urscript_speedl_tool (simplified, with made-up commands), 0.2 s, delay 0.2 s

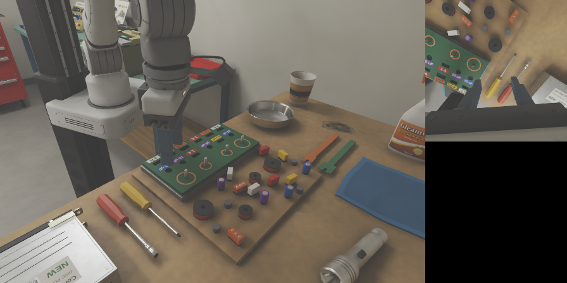R -65 278 395, -1 100 0, -14 0 -99, 53. Camera 443, 1 55 83, 100 -2 0

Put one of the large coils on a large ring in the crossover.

speedl(in_tool([0.081, 0.009, 0.155, 0.02, -0.03, -0.05]), a=5)
rq_move(131)
